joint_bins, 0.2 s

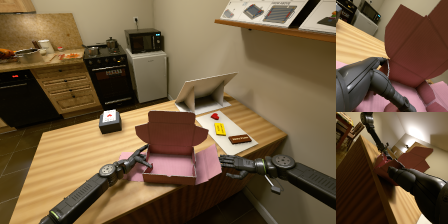R joints 8 71 -37 94 141 -45 -98, 417 -296 895, 16 38 -91, 36 84 41, 30, tips 50 71 66, 21 110 91, 3 116 97, -13 108 93, -30 99 77. L joints 20 32 -46 81 135 -20 -15, 522 48 895, -1 -98 -19, -100 -1 7, 81, tips 24 25 97, 19 -113 90, 3 -109 100, -8 -31 49, -18 -32 45. Torso joints 804. Base. Head -4 39. Camera 136 -7 1485, 78 -5 -63, -7 -100 0

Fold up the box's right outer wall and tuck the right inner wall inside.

133 126 129 139 125 124 134 126 108 91 148 127 119 132 128 116 129 129 122 130 130 123 131 128 128 128 128 128 128 128 255 128 128 128 128 128 128 128 128 128 128 128 128 128 128 128 128 128 128 128 128 128
